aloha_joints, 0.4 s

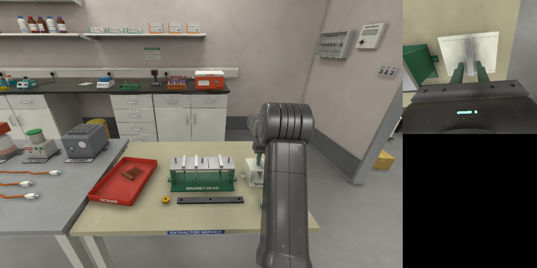R joints -31 47 56 0 73 -9, 637 273 104, 4 3 -100, 65 -76 0, 30. Torso joints 428. Camera -97 60 625, 69 56 -46, 63 -77 0
[-0.541, 0.829, 0.978, 0.007, 1.279, -0.165, 0.27, 0.428]

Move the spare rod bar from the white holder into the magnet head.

[-0.542, 0.833, 0.984, 0.007, 1.270, -0.164, 0.00, 0.428]
